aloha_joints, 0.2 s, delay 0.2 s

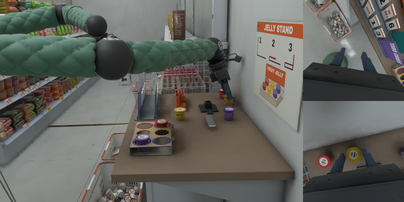R joints 84 19 -85 48 -113 76 -124, 1123 -200 47, 31 -14 -94, -41 -91 0, 53. L joints 102 33 -100 118 -94 85 -74, 674 28 148, 17 6 -98, 36 -93 0, 50. Torso joints 604. Base. Camera 443 -1122 375, 33 90 -29, 93 -36 -5
[1.775, 0.571, -1.746, 2.061, -1.636, 1.478, -1.286, 0.46, 1.459, 0.324, -1.490, 0.832, -1.973, 1.319, -2.172, 0.48, 0.604, 0.000, 0.000, 0.000]

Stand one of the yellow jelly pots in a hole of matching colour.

[1.775, 0.571, -1.746, 2.061, -1.636, 1.478, -1.286, 0.46, 1.454, 0.325, -1.490, 0.832, -1.975, 1.310, -2.170, 0.48, 0.604, 0.000, 0.000, 0.000]
